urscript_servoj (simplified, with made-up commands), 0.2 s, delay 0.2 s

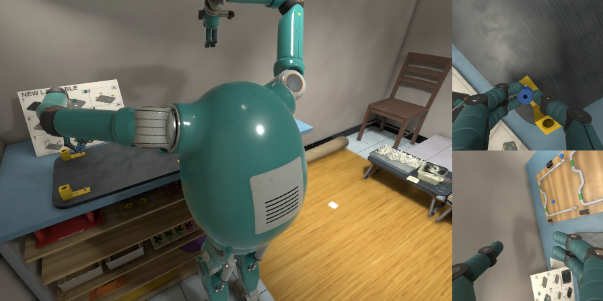R joints 155 63 -82 116 96 -104 -83, 397 -127 1341, 75 -24 -62, -59 18 -79, 69, tips 0 -44 145, 12 43 147, -12 43 147. L joints 79 64 -61 53 -92 88 143, 579 454 908, -1 0 -100, -74 68 0, 12, tips 0 14 145, 12 -15 146, -12 -16 146. Torso joints 466. Base. Camera -548 377 1466, 72 -44 -54, -53 -85 -1
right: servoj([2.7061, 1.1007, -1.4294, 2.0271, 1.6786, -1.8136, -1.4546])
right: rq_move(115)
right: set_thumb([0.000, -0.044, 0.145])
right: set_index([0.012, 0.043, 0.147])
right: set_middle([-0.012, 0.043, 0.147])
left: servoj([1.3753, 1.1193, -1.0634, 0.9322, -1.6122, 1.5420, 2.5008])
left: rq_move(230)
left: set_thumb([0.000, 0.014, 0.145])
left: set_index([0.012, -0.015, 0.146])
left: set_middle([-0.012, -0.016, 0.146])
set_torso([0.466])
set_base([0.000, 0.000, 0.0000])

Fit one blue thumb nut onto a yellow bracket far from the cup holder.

right: servoj([2.7058, 1.0996, -1.4295, 2.0259, 1.6784, -1.8134, -1.4545])
right: rq_move(114)
right: set_index([0.012, 0.043, 0.146])
right: set_middle([-0.012, 0.043, 0.146])
left: servoj([1.3480, 1.1039, -1.0727, 0.9270, -1.6248, 1.4991, 2.3053])
left: rq_move(254)
left: set_thumb([0.000, 0.000, 0.140])
left: set_index([0.012, -0.004, 0.142])
left: set_middle([-0.012, -0.005, 0.141])
